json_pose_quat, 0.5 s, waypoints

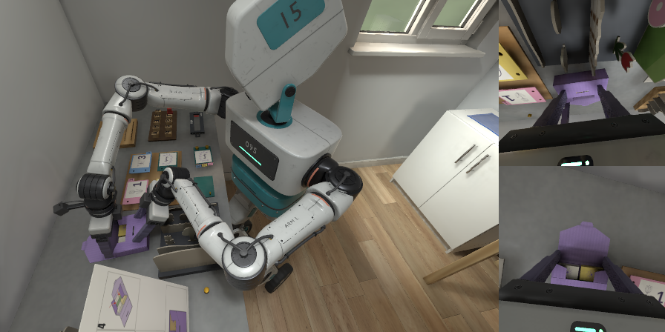R 571 -167 841, 16 -8 -98, -42 -91 0, 106. L 490 -132 870, 53 -24 -81, 41 91 0, 76. Base. Camera 493 339 1569, -49 -48 -72, -76 65 9
{"right": {"position": [0.571, -0.167, 0.841], "rotation": [0.020, 0.973, -0.212, 0.088], "gripper": 0.106}, "left": {"position": [0.490, -0.132, 0.870], "rotation": [0.297, 0.200, 0.931, -0.065], "gripper": 0.076}, "base": [0.000, 0.000, 0.000]}

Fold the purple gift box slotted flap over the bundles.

{"right": {"position": [0.573, -0.167, 0.843], "rotation": [0.019, 0.974, -0.209, 0.083]}, "left": {"position": [0.489, -0.131, 0.861], "rotation": [0.293, 0.201, 0.933, -0.064]}}
